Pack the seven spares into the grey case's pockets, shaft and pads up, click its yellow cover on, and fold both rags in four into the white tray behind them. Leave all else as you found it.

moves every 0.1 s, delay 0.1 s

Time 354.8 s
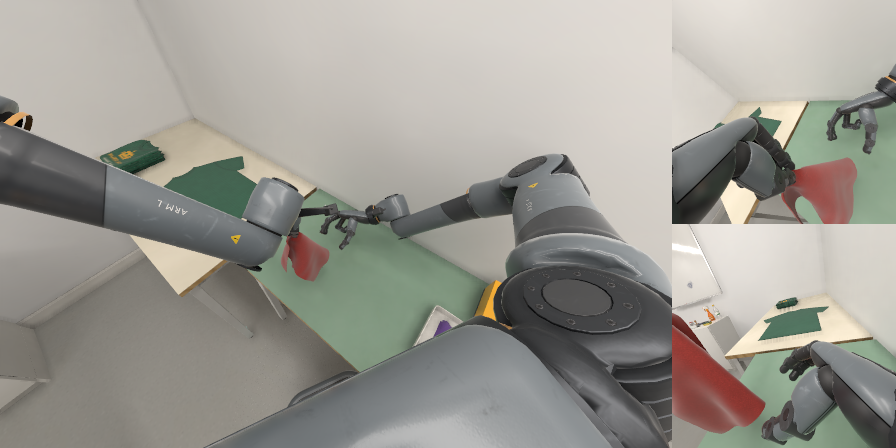C551 R498652358444561445431501572068t517504624i527589625m506589625r487540567e586563321 L475610335501600499529499404000t518463623i524450625m506457622r486457556e422503274

hold
Rt500499500 L500498500
R498503500497501503500t500505500i500495500m500494500 L501489500
R496506501495502506500t500510500i499489500m500488500 L501478500
R495508501494503508500t500510500i499489500m500488500 L502469500
R495509502493503509500t500509500i500496500m500495500 L503464500e502479481
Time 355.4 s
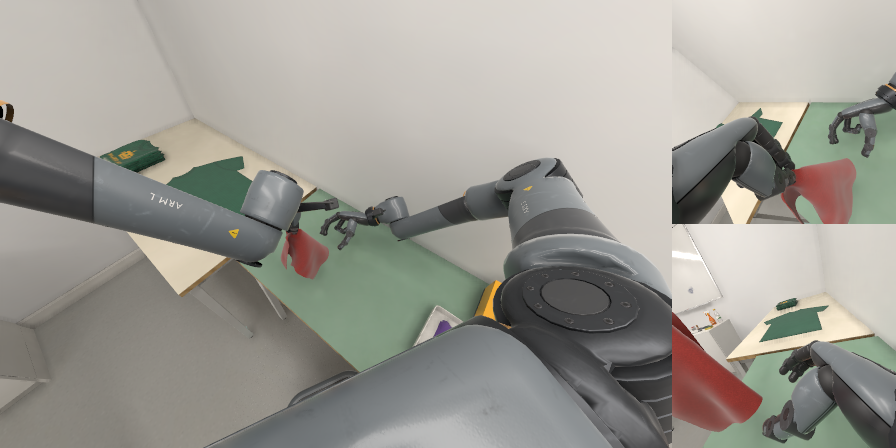C551 R497653359440557443431501573058t517509624i527584625m506583625r487540567e585566322 L475605335501600499529499404000t518463623i524450625m506457622r486457556e421500272

R494509502492503510500t500502500i500496500m500497500 L503462500e503479480
R494510501491504510500t500502500 L503462500e501482481
R494510501491504510500m500498499 L503462500
R494510502492503510500t501507499i500496499m500496499r500500498 L503462500
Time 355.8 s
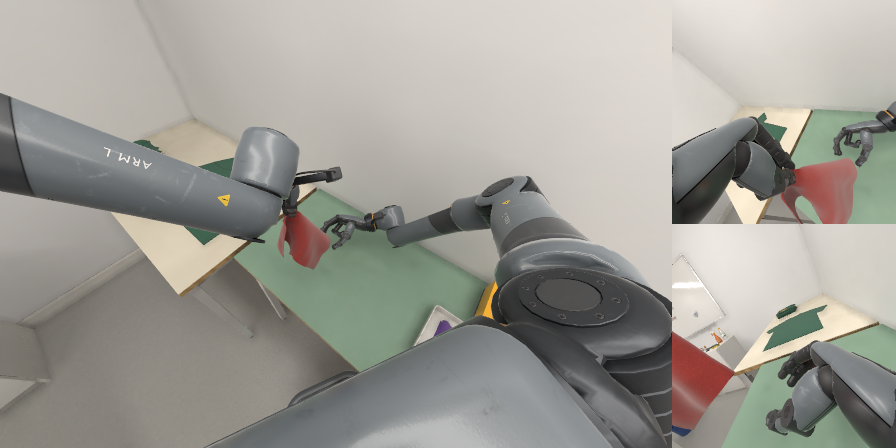C551 R495656359432543441434500575045t517515624i526577625m506577625r487540567e579576321 L476591335501600500529499404000t518463623i524450625m506457622r486457556e421492264

R494510502493503509500t500501500i500499500m500499500r500501500 L502464501
R494509501493503508500i500501500m500501500r500500501 L502467501
R495506501494503507500t500498500r500500501 L502474500e502492489
R497505500496502505500 L502481500
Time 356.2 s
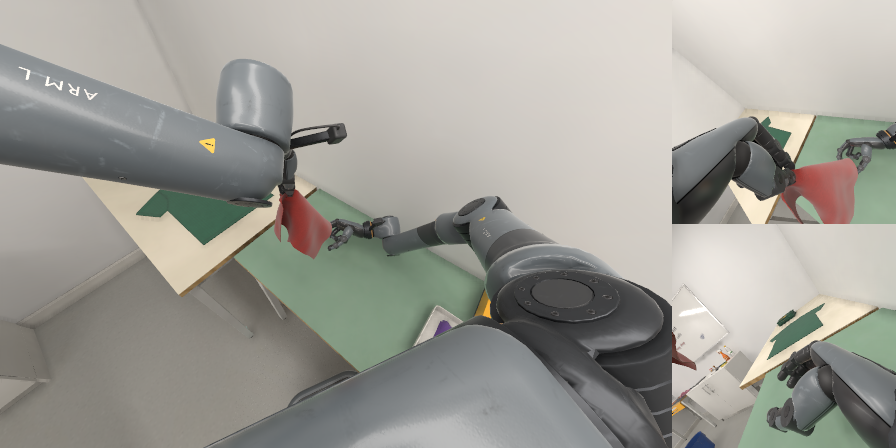C551 R492660360424525440438500578039t517519624i526575625m506574624r487540566e572586319 L477575335501600500529499404000t518463623i524450625m506457622r486457556e420488257

L501490500
hold
R499500500
hold
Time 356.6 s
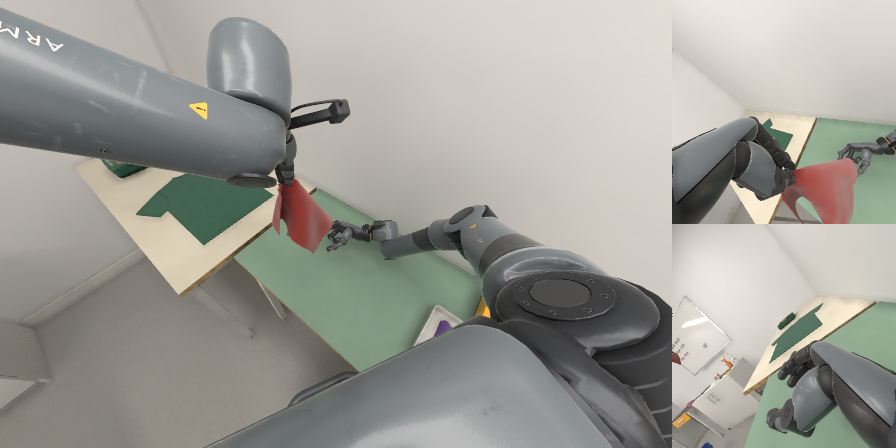C551 R491661360421517441440501580042t517517624i526576625m506575624r487540567e570589318 L478569336500600500529499404000t518463623i524450625m506457622r486457556e421486255

hold
hold
hold
hold
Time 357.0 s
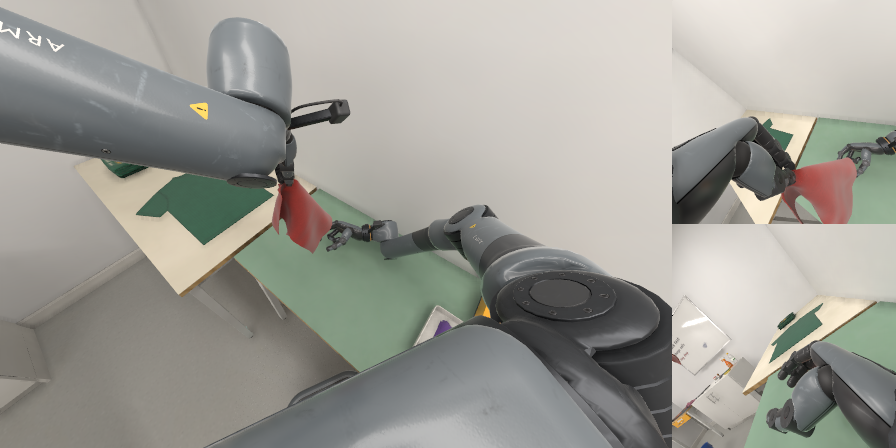C551 R491661360421518441440501580042t517517624i526576625m506575624r487540567e570589318 L478569336500600499529499404000t518463623i524450625m506457622r486457556e421486255

hold
hold
hold
hold
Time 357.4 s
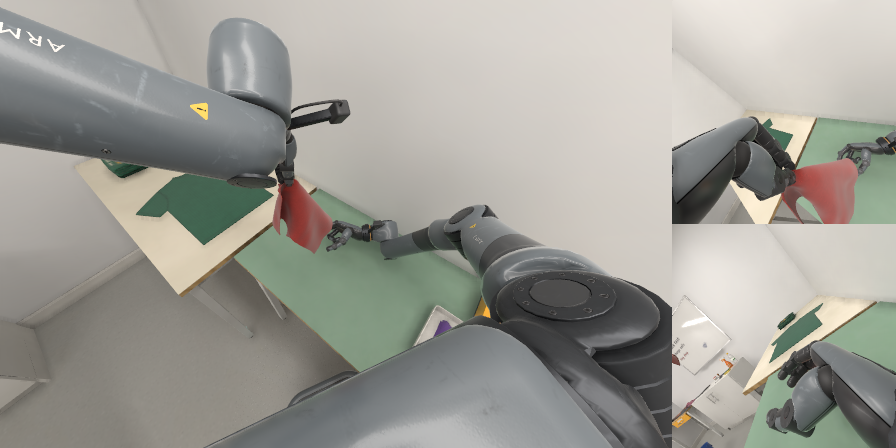C551 R491661360421518441440501580042t517517624i526576625m506575624r487540567e570589318 L478569336500600499529499404000t518463623i524450625m506457622r486457556e421486255

hold
hold
hold
hold
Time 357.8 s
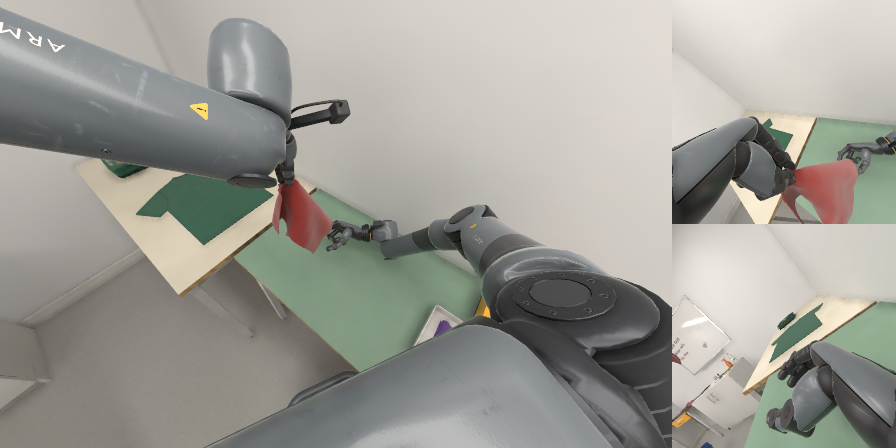C551 R491661360421518441440501580042t517517624i526576625m506575624r487540567e570589318 L478569336500600499529499404000t518463623i524450625m506457622r486457556e421486255

hold
hold
hold
hold
